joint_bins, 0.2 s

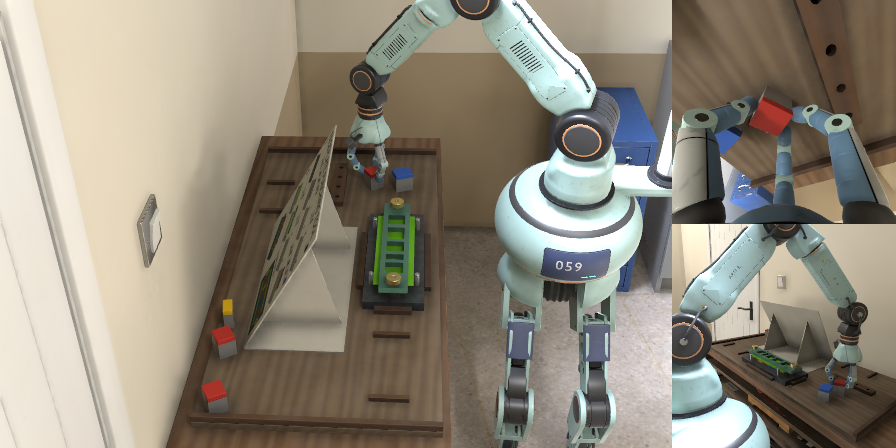R joints 108 37 106 10 39 31, -177 -471 55, -1 -1 -100, -85 -53 1, 34, tips 0 -41 147, 14 9 146, -14 9 146. Torso joints 287. Base. Camera 1689 -372 1165, -82 -8 -56, -8 100 -3

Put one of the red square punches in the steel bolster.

128 128 128 128 128 128 23 128 134 126 118 122 121 139 122 121 128 128 128 128
